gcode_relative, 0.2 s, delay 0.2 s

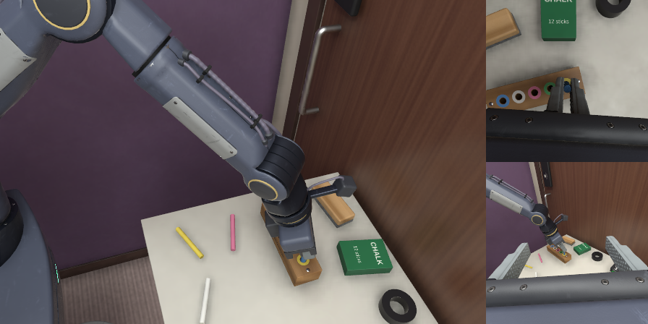R 382 -319 1144, 66 74 -15, 75 -67 1, 110. L 588 -36 875, 36 -12 -93, -33 -94 0, 9. Camera 318 -329 1490, 28 62 -74, 94 -34 7

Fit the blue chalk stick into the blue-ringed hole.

T2 G91 G1 X0.0 Y3.0 Z19.8 A0.0 B0.0 C0.0 S5.7
